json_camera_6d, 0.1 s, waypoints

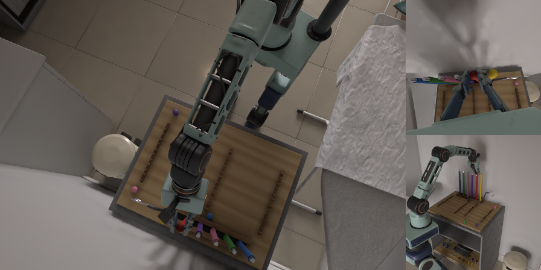R -60 241 726, -13 73 67, -97 -23 6, 21. Base. Camera 1100, -1 -22 -97
{"arm": {"position": [-0.060, 0.241, 0.726], "rotation": [-0.199, 0.647, -0.736, -0.972, -0.227, 0.064], "gripper": 0.021}, "base": [0.000, 0.000, 0.000]}

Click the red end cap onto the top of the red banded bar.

{"arm": {"position": [-0.060, 0.242, 0.733], "rotation": [-0.203, 0.644, -0.738, -0.972, -0.226, 0.070], "gripper": 0.000}, "base": [0.000, 0.000, 0.000]}
